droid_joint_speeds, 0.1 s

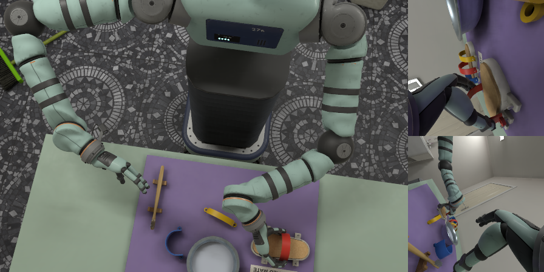R joints 60 90 -71 110 15 31 32, 508 -226 162, 50 50 -71, 16 75 64, 81, tips 13 -11 103, 18 89 104, 4 90 106. L joints 65 23 -59 75 46 -133 82, 603 186 51, -2 82 -57, -100 -3 -2, 69, tips 13 2 104, 18 -81 105, 3 -78 105. Torso joints 225. Base. Camera 642 -23 1170, -27 -4 -96, -15 99 0

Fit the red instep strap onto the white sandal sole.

[0.00, 0.00, 0.00, 0.00, 0.00, 0.00, 0.00, 0.00, 0.000, 0.000, 0.000, 0.000, 0.000, 0.000, 0.000, 0.000, 0.000, 0.01, -0.02, 0.01, -0.05, 0.04, 0.02, -0.06, 0.33, 0.000, 0.000, 0.000, 0.000, 0.000, 0.000, 0.000, 0.000, 0.000, 0.000, 0.000, 0.000, 0.00]
